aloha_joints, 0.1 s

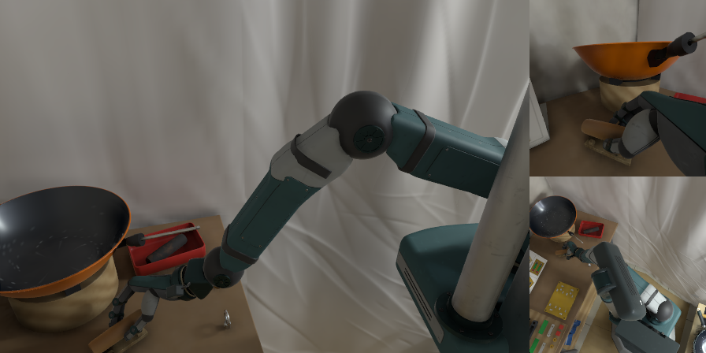R joints -83 61 88 -28 54, 108 726 817, -42 56 -72, 73 68 10, 23, tips 15 26 125, 24 64 126, 6 63 125. Torso joints 611. Base. Camera -425 505 1468, 85 -8 -52, -9 -100 1
[-1.456, 1.066, 1.535, -0.492, 0.938, 0.24, 0.015, 0.026, 0.125, 0.024, 0.064, 0.126, 0.006, 0.063, 0.125, 0.611, 0.000, 0.000, 0.000]

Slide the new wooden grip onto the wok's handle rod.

[-1.458, 0.963, 1.643, -0.469, 0.977, 0.08, 0.016, 0.042, 0.120, 0.022, 0.054, 0.123, 0.006, 0.055, 0.123, 0.611, 0.000, 0.000, 0.000]
